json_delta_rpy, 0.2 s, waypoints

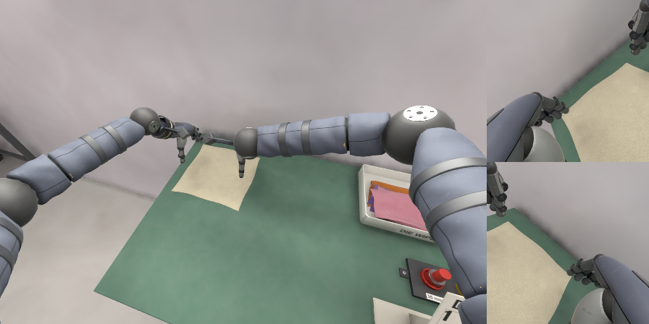R 617 -2 123, 4 6 -100, 99 -16 3, 92, tips 15 -7 124, 21 100 125, 4 100 125, -13 101 122, -28 99 105. L 674 184 123, 0 -7 -100, -91 42 -3, 92, tips 15 7 124, 21 -100 125, 4 -100 125, -13 -101 122, -27 -97 106. Base. Head 0 48. Camera 129 1 663, 67 0 -74, 0 -100 0

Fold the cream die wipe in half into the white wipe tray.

{"right": {"position": {"x": 0.2, "y": 6.1, "z": 0.8}, "rotation": {"roll": 0.0, "pitch": 0.0, "yaw": -1.0}, "grip": 0.98, "thumb": {"thumb_x": 0.1, "thumb_y": -1.0, "thumb_z": 0.0}, "index": {"index_x": 0.0, "index_y": 1.0, "index_z": 0.0}, "middle": {"middle_x": 0.0, "middle_y": 0.6, "middle_z": 0.0}, "ring": {"ring_x": 0.1, "ring_y": 1.3, "ring_z": 0.0}, "little": {"little_x": -0.1, "little_y": 1.5, "little_z": -0.6}}, "left": {"position": {"x": 3.2, "y": 5.1, "z": 0.8}, "rotation": {"roll": 0.0, "pitch": -0.2, "yaw": -0.8}, "grip": 0.97, "thumb": {"thumb_x": 0.1, "thumb_y": 0.1, "thumb_z": 0.0}, "index": {"index_x": 0.0, "index_y": -1.0, "index_z": 0.0}, "middle": {"middle_x": 0.1, "middle_y": -0.9, "middle_z": -0.1}, "ring": {"ring_x": 0.1, "ring_y": -0.8, "ring_z": -0.1}, "little": {"little_x": -0.9, "little_y": -4.5, "little_z": -1.6}}}
